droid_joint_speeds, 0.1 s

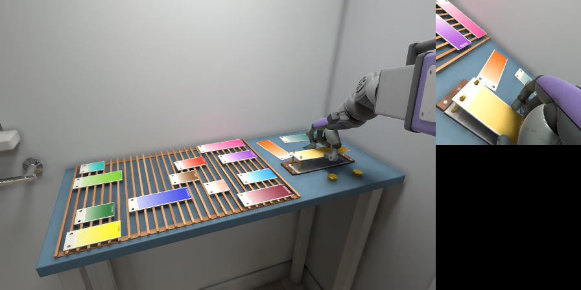R joints 29 75 111 25 -45 -42, 659 -262 39, 0 1 -100, 100 -1 0, 19, tips 16 21 105, 16 76 105, 7 35 82, -8 30 74, -18 31 67. Torso joints 692. Base. Camera 142 208 396, 84 -29 -45, -33 -95 -1

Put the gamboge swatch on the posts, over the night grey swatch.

[0.00, -0.04, 0.004, 0.02, 0.04, -0.02, 0.82, 0.000, 0.000, 0.000, 0.000, 0.000, 0.000, 0.000, 0.000, 0.000, 0.000, 0.000, 0.000, 0.000, 0.000, 0.000, 0.000, 0.000, 0.000, 0.00]
